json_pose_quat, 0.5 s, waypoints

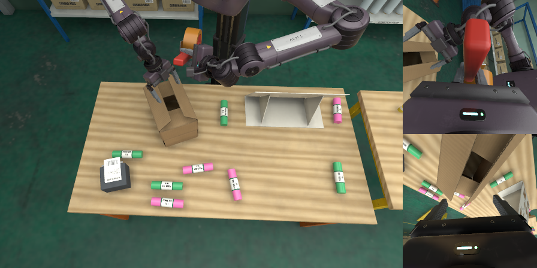R 481 1 325, 5 37 -93, -99 13 0, 110. L 422 58 510, -24 -90 -35, -55 -17 82, 22. Base. Camera 898 418 1153, -35 -21 -91, -51 86 -1
{"right": {"position": [0.481, 0.001, 0.325], "rotation": [0.143, -0.649, 0.737, 0.125], "gripper": 0.110}, "left": {"position": [0.422, 0.058, 0.510], "rotation": [0.565, 0.762, -0.308, 0.070], "gripper": 0.022}, "base": [0.000, 0.000, 0.000]}

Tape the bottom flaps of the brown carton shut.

{"right": {"position": [0.493, 0.013, 0.301], "rotation": [0.226, -0.654, 0.685, 0.227]}, "left": {"position": [0.414, 0.003, 0.500], "rotation": [0.525, 0.789, -0.292, 0.129], "gripper": 0.000}}
